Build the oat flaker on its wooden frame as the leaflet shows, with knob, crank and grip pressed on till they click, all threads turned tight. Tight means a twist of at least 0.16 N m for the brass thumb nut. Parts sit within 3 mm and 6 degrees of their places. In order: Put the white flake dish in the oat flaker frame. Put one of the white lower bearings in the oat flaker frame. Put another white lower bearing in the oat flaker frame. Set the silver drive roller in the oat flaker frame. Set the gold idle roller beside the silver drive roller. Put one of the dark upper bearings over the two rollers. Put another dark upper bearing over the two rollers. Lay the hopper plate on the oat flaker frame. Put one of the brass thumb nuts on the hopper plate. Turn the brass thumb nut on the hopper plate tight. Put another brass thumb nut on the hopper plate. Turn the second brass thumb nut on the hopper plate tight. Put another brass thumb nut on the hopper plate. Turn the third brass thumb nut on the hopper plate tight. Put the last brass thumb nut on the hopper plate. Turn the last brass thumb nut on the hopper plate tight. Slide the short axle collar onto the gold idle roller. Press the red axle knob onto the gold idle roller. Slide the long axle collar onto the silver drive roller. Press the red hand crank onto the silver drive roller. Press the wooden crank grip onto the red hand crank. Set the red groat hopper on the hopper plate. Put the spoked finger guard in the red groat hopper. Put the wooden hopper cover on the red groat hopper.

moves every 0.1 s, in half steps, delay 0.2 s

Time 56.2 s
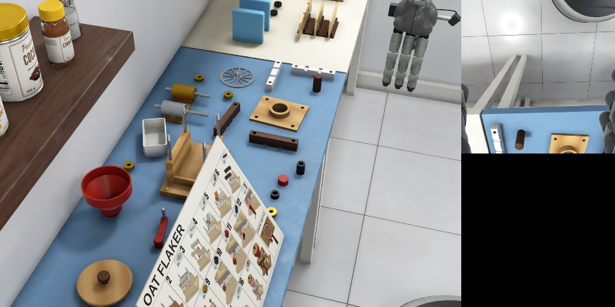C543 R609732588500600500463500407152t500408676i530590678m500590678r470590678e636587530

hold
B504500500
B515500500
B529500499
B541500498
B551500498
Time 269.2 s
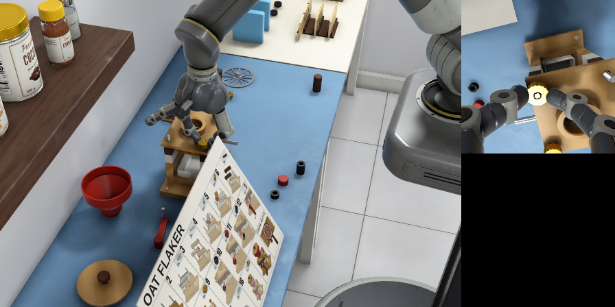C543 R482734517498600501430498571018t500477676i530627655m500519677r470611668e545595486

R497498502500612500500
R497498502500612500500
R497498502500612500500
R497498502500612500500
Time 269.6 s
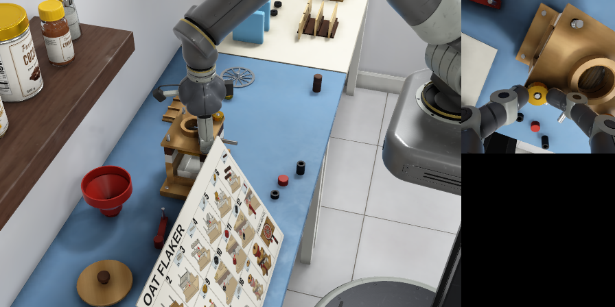C543 R482734517500600501509499600018t500477676i530627655m500519677r470611668e543599475

R498498504500612500500
R498498504500612500500
R498498504500612500500e486546445
R499498506500612500500
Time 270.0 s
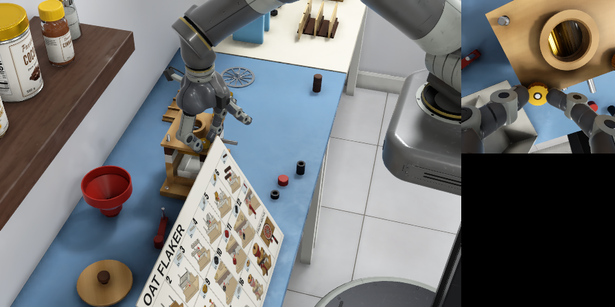C543 R482734517501600500587499549019t500478676i530627655m500519677r470611668e541607464

R499498506498612497500
R497498507496612493500
R498498508493588493500
R500498507495542496500
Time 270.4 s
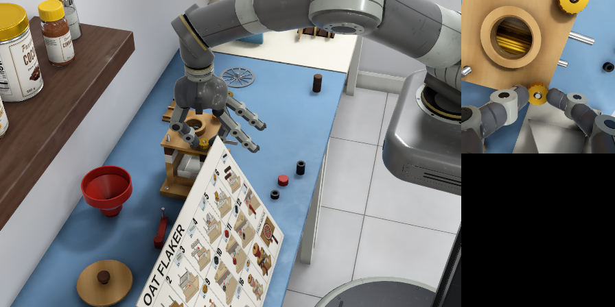C543 R482734516503600498597497476018t500478675i530627655m500519677r470611668e537618454

hold
hold
R500498504t500517493m500472488r500504497
Rt500506498m500490497r500502499
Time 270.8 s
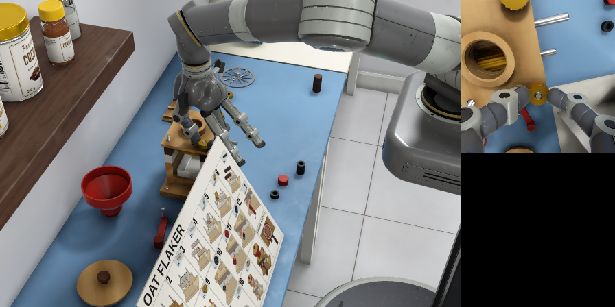C543 R482734517504600494585494448018t500478675i530627655m500520678r470611668e536620454

Rt500499500m500501500r500501500
Rt500498500m500501500
Rt500496500m500502499r500499501
Rt500496500m500502499
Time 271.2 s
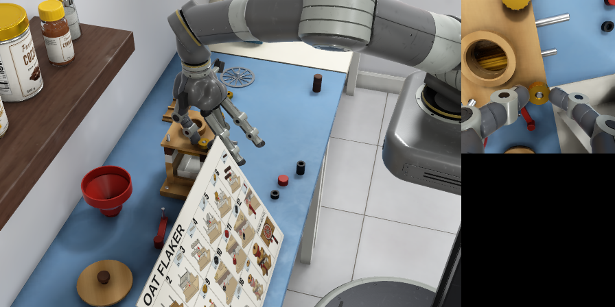C543 R481734517504600494586494449023t500477676i530627655m500523679r470612667e536620454

hold
hold
R503500501503492501500t500499500m500501500r500504497
R502496499505452504500t500499500i500499501r500508493
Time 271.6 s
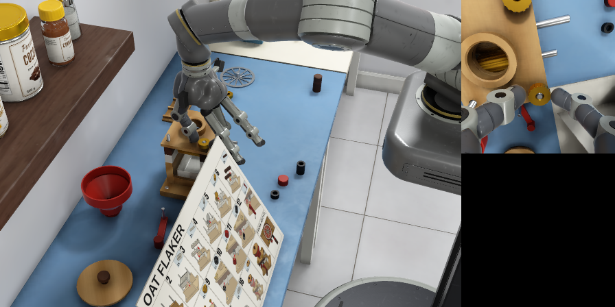C543 R481734517504600494586494449028t500474676i530627655m500525678r470611668e536620454

R502494499507408507500t500499500r500509493
R502494499506390506500t500499500i500498501r500509493
R500498500501388502500i500499501r500506495
R500500500500388500500r500503497
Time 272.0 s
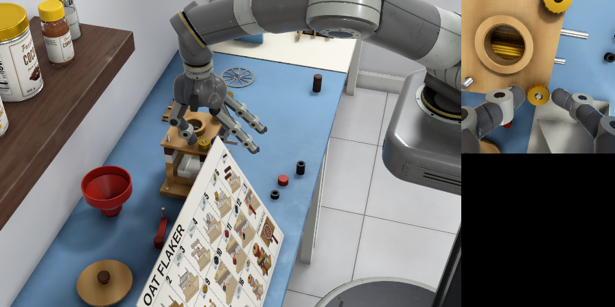C543 R482733517502600500600498504030t500473676i530625656m500526678r470621660e540612457

R500500500500388500500
R502498499500388500500r500503497
R500498500500388500500r500505496
R500498500500388500500
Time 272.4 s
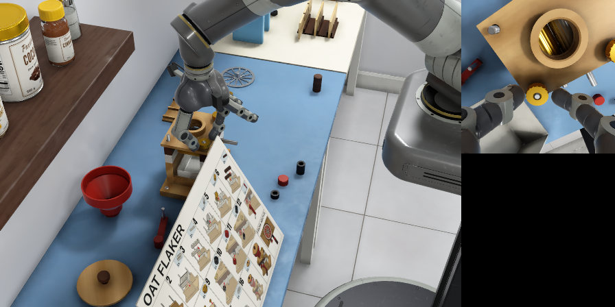C543 R482733517501600501561498579030t500472676i530625656m500526678r470621660e542603469

R500500500500388500500r500503497
R500500500500390500500
R500498500500390500500
R500498500500388500500e510482546
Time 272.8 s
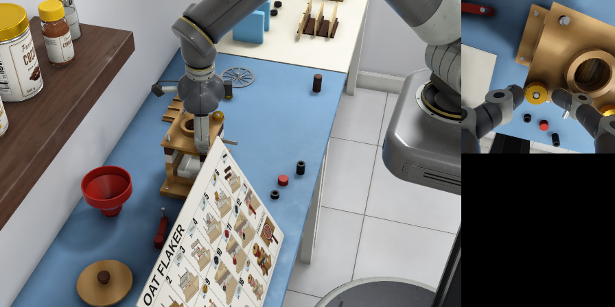C543 R482733517500600502479498598030t500472676i530625656m500526678r470625657e545596480

R501500502499388498500
R500500500499388498500
R500500500498388501500
R501498502498388501500
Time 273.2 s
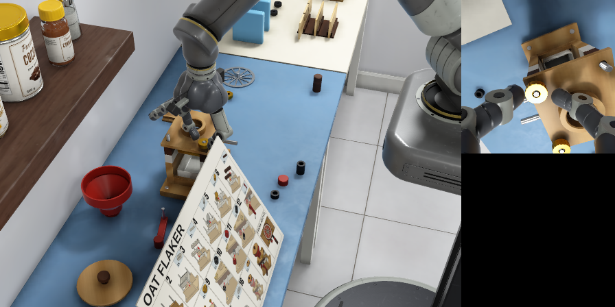C543 R481733517499600501407498537030t500472676i530625656m500526678r470625657e546593491

R503498501500390500500
R500500500500390500500e504498536
R500500500500388500500
R500500500500388500500
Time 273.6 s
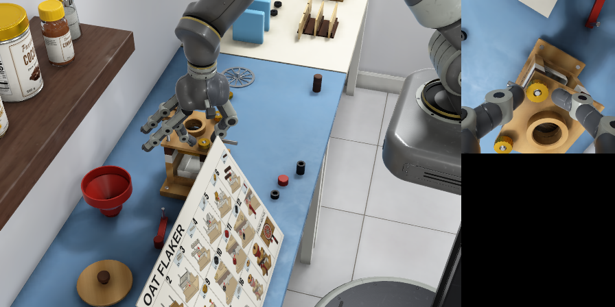C543 R482733517498600499407498464030t500472676i530625656m500526678r470625657e548591500

R499500503499390498500
R499504503494398499500
R498506501489406498500
R498504501491432496500
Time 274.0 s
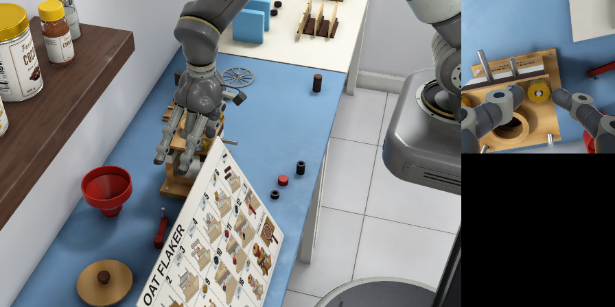C543 R482733517500600497465497406030t500472676i530625656m500526678r470625657e549592510

R500502500494468499500
hold
R502500499
hold
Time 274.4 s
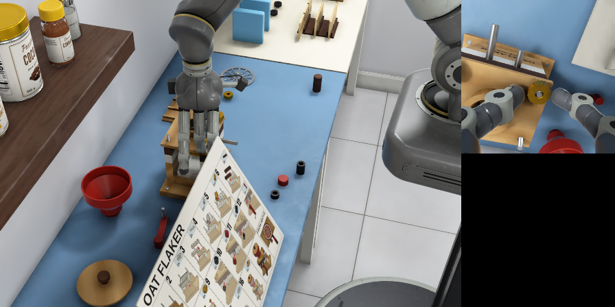C543 R481734517503600493496493400030t500472676i530625656m500526678r470625657e548594516

hold
Rt500504500m500496500
hold
Rt500505500m500496500
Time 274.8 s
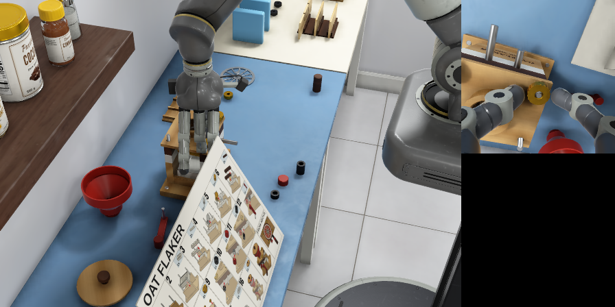C543 R482734517503600493496493400029t500473676i530625656m500525678r470625657e548594516

Rt500504500m500495500
Rt500504500m500501500
Rt500504499i500498501m500493498r500499501
Rt500513495i500494505m500478491r500493506
Rt500521491i500493506m500466484
Rt500523490i500492506m500464482r500492506
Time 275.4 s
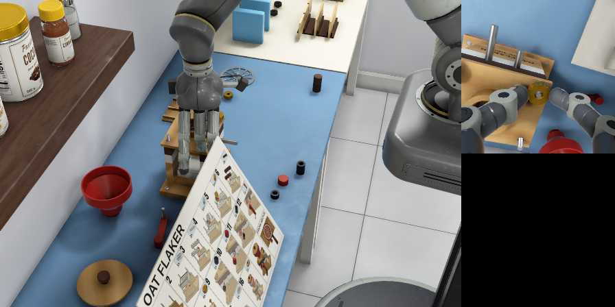C543 R482734517503600493496493400022t500477676i530623658m500522678r470624657e548594516

Rt500524489i500492506m500464482r500492506
Ri500492506r500492506
Rt500523490i500492505r500492505
Ri500492505r500492505
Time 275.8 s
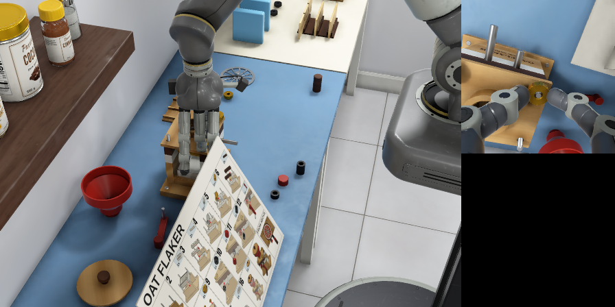C543 R482734517503600493496493400018t500479675i530614665m500520677r470614665e548594516

Ri500508494r500509493
Ri500513490r500513490
Ri500513490r500513490
Ri500509493r500508494
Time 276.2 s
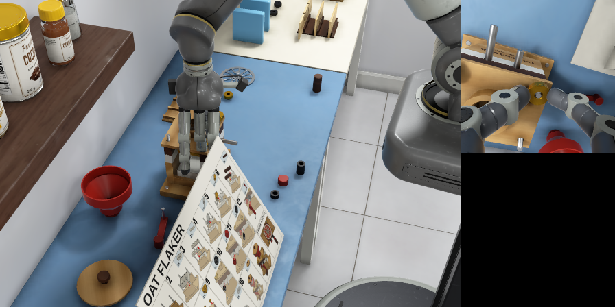C543 R482734517503600493496493400018t500479675i530612666m500520677r470613666e548594516

Ri500504497
Ri500503498r500504497
Ri500503498
hold
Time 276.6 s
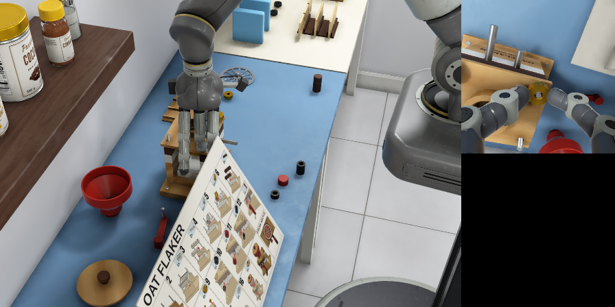C543 R482734517503600493496493400018t500479675i530625656m500520677r470626656e548594516

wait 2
R500500500506540501500
R502500499511578502500
R502500499511596502500e500490441
R500500500506604501500
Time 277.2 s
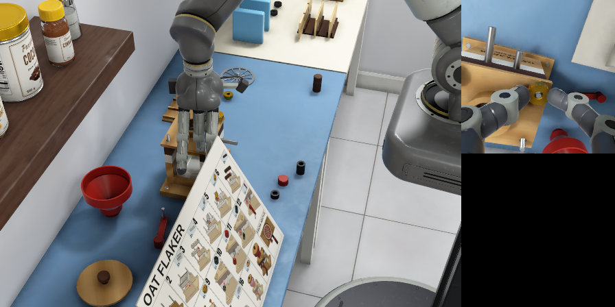C543 R482734517501600495475495403018t500479675i530626655m500520677r470626656e548592511

R500500500502608499500
R498500501500608500500
R498500501500608500500
R498500501500608500500
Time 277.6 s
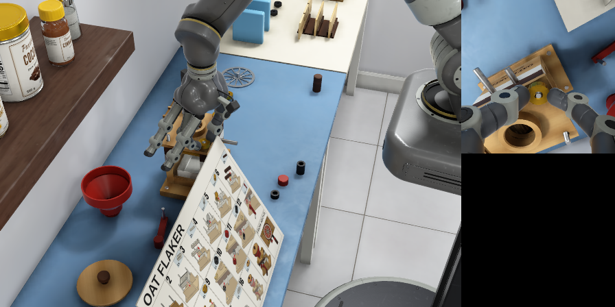C543 R482734517499600499413498450018t500479675i530626655m500520677r470626656e548592501

R498500501502608499500
R498500501502610499500e492510446
R498500501500610500500
R497500502500608500500
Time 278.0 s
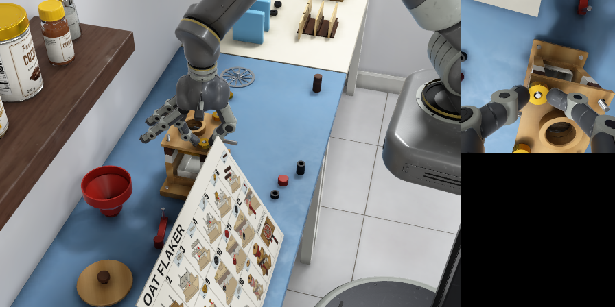C543 R482734517499600500405499531018t500478675i530626655m500520677r470626656e546593491

R497500502500608500500
R497500502502608499500
R497500502502608499500
R497500502501610502500e490526444
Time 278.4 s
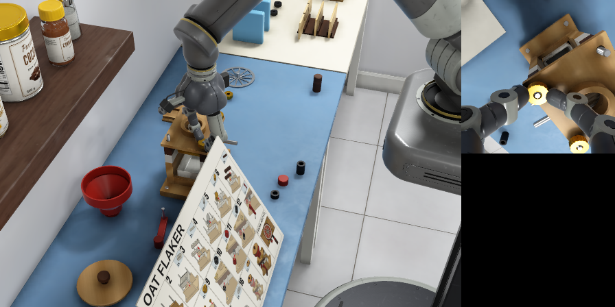C543 R482734517499600501460499592018t500478676i530626655m500519677r470626656e544596481

R498500504501608502500
R498500504500608500500
R498500504500608500500
R498500504502608499500
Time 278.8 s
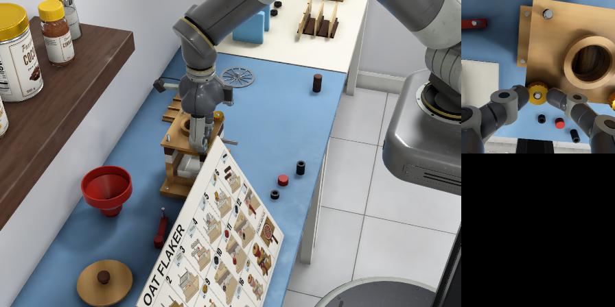C543 R482734517500600501542499591018t500478676i530626655m500519677r470626656e542602470

R498500504502610499500
R499500506500610500500
R499500506500580500500
R499502506500536500500
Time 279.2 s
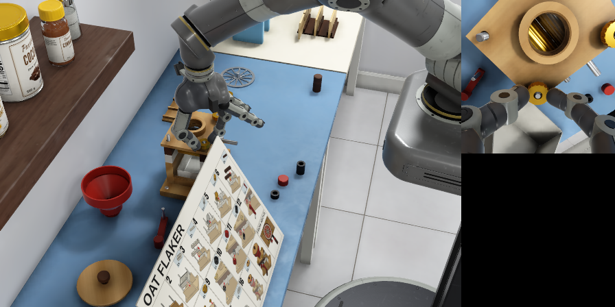C543 R482734517502600501595498530019t500478676i530626655m500520677r470626656e540610459

hold
hold
R497504495t500510496m500478490
R497496495t500503499m500493498
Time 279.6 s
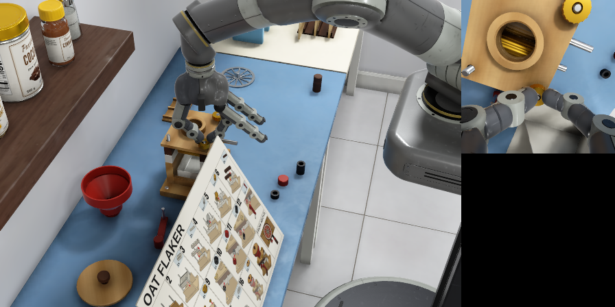C543 R482732518501600500600499504004t500487672i530626655m500515675r470626656e540612458

R497488495t500499500m500501500
R500484496t500497500m500502500
R502488499t500495500m500503499
Rt500488502i500499501m500508501
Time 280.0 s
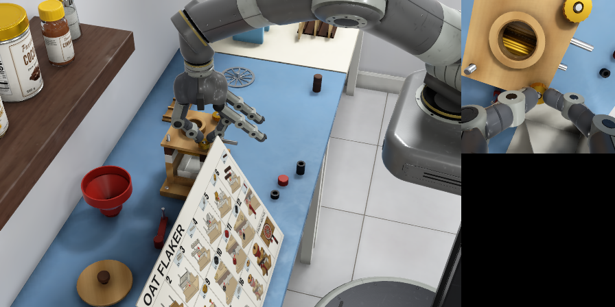C543 R481731517501600500600499504004t500488672i530626655m500516676r470626656e541611457

Rt500488503m500509502r500499501
Rt500489503
R500500500t500493502i500499501m500504501
Rm500502500
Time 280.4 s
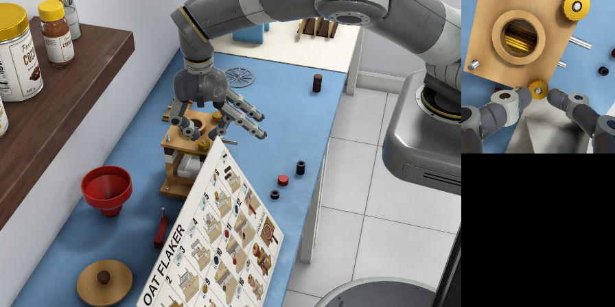C543 R482730517501600500600499504023t500477674i530626656m500523677r470626656e541610457

R500500500500484500500m500502500
R500500500500456500500t500498500
R501508502500454500500
R501524502500476500500
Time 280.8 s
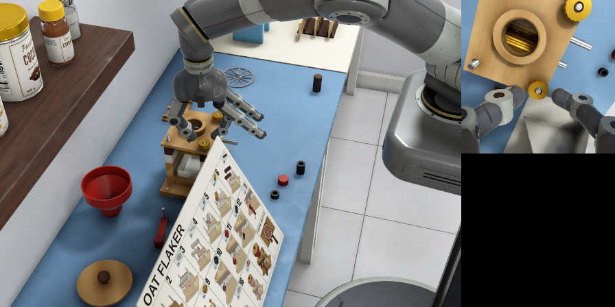C543 R482730517501600500599499514031t500472675i530625657m500526678r470625657e542608459

R499526498
R499512498
hold
R503500501
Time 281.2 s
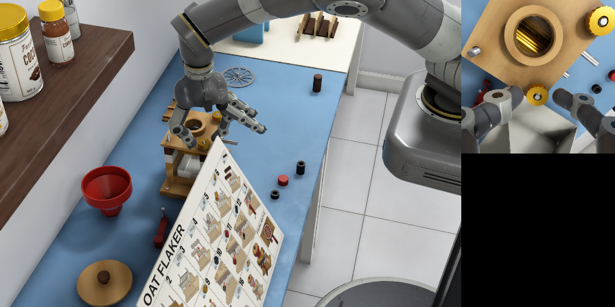C543 R481734517502600500595498530033t500471675i530625657m500527678r470625657e540609461

hold
Rt500504500m500496500
hold
Rm500496500
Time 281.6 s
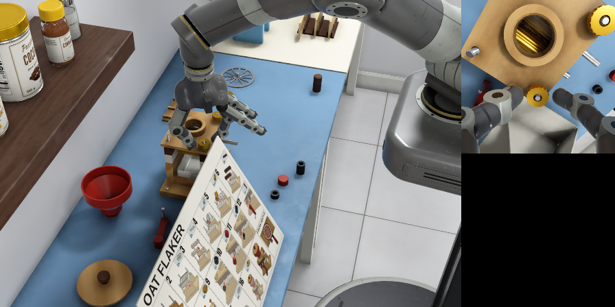C543 R482734517501600501595499530033t500471675i530625657m500527678r470625657e540609461

Rt500504500m500496500
Rt500504500m500496500
Rm500496500
Rt500503499m500493498r500499501
Rt500512496i500496503m500480492r500496503
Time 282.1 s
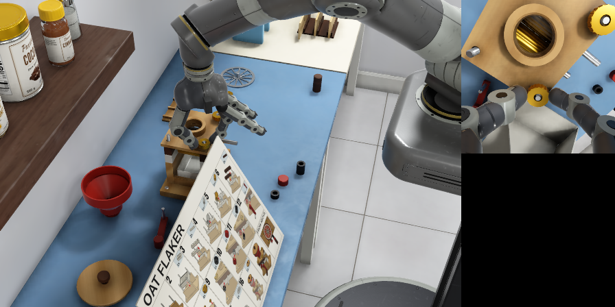C543 R482734517501600501595499530022t500476676i530625657m500521678r470625657e540609461

Rt500521491i500492506m500468484r500492506
Rt500523490i500493506m500466482r500493506
Rt500524490i500492506m500465482r500492506
Rt500523490i500492506r500492506
Ri500492506r500492506
Ri500492505r500492505
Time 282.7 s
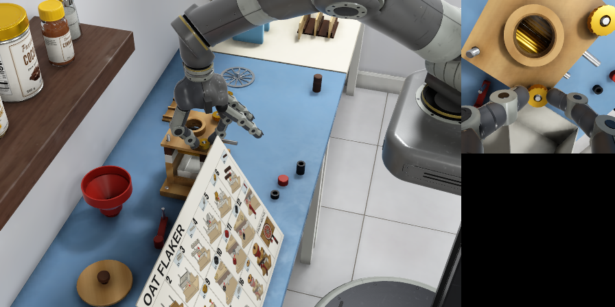C543 R482734517501600501595499530018t500478675i530615665m500520677r470615665e540609461

Ri500492505r500492505
hold
Ri500493504r500494503
hold
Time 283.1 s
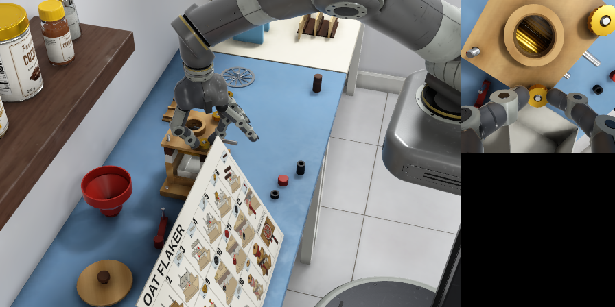C543 R482734517501600501595499530018t500478675i530605671m500520677r470605671e540609461

Rr500495502
Ri500497501r500495502
Rr500495502
Ri500498501
Ri500509495r500509495
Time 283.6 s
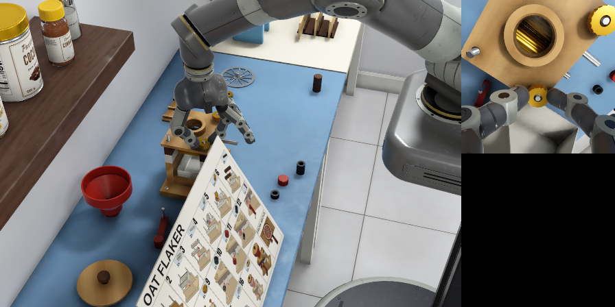C543 R482734517501600501595499530018t500478675i530598675m500520677r470596676e540609461

Ri500514492r500514492
Ri500514491r500514492
Ri500514491r500514491
Ri500513490r500513491
Ri500512490r500511492
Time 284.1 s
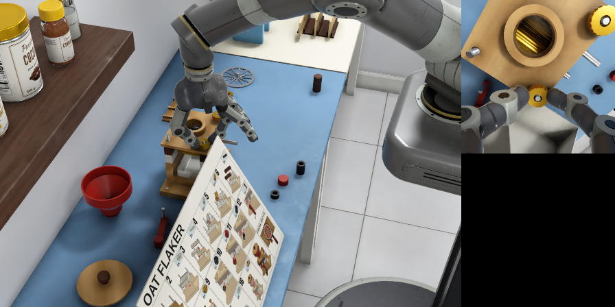C543 R482734517501600501595499530018t500478675i530611667m500520677r470609668e540609461

Ri500505496r500508493
Rr500507495
hold
hold
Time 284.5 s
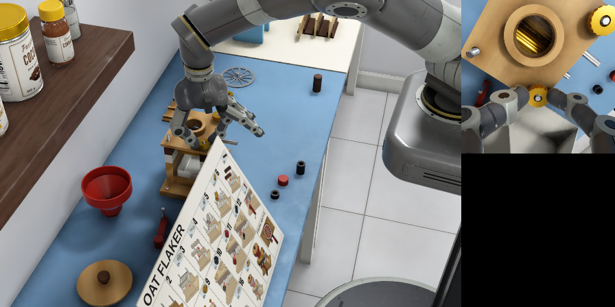C543 R482734517501600501595499530018t500478675i530623659m500520677r470623658e540609461

R501500497500528500500
R501500497500550500500
R501500497500536500500
hold
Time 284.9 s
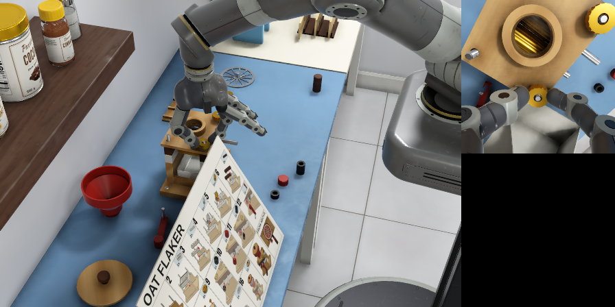C543 R482734517501600501599499516018t500478675i530624658m500519677r470626656e540611458

hold
R498500494499520498500
R498502494499536498500e493522478
R500502493500528500500
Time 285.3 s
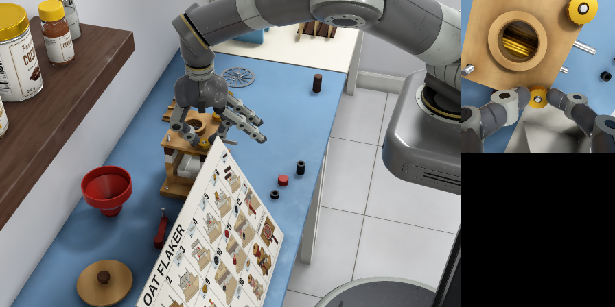C543 R482734518501600500600499504017t500479674i530624658m500519677r470626656e539613457

hold
hold
Ri500502498
Rt500511495m500477489
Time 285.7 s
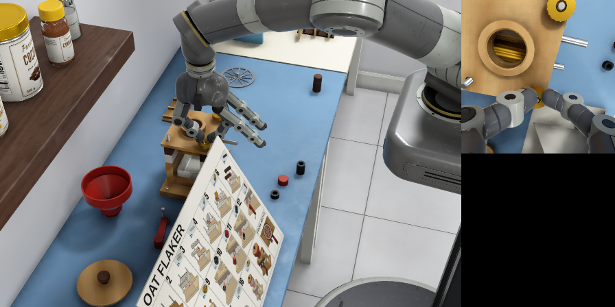C543 R482733519501600501599499488004t500487671i530624658m500514675r470626656e539614455

R494502487497500499500t500504499i500501500m500492497
R494494487t500499500i500499501m500501500
R495486489t500498500m500502500
R497484495t500496500m500503500
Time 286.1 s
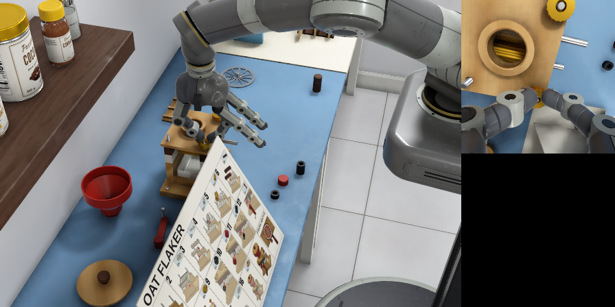C543 R482732518502600500599498488004t500487672i530626656m500514675r470626656e540614455

Rt500493501m500506500
R499496503t500490503m500508502r500499501
Rt500490503i500502498m500508502
R500500500t500491503
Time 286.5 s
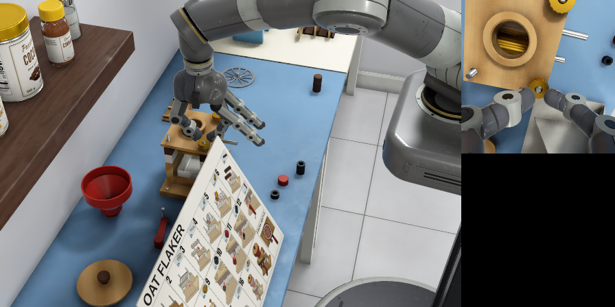C543 R482730517502600500599498488014t500482672i530622659m500519676r470626656e541613455

Rt500494502i500503497m500503501
hold
Rt500498501m500502501
R501500502m500501500
